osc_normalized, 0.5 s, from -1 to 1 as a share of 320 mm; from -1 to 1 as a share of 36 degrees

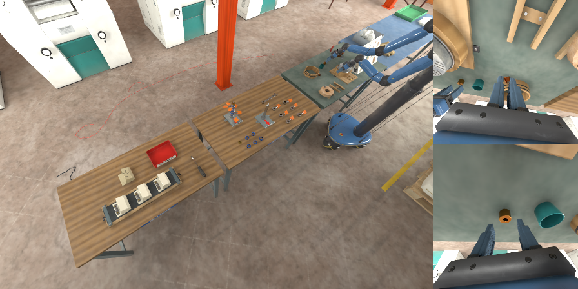R 677 -304 59, 41 -7 -91, 16 99 0, 48. L 559 -7 146, 38 -18 -91, 43 90 0, 13. Base. Camera 1032 2100 1446, 21 -45 -87, -90 -44 1

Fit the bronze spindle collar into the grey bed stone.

[0.028, -0.005, -0.078, 0.014, -0.003, 0.000, -0.03, 0.000, 0.000, 0.000, 0.000, 0.000, 0.000, 0.72, 0.000, 0.000, 0.000]
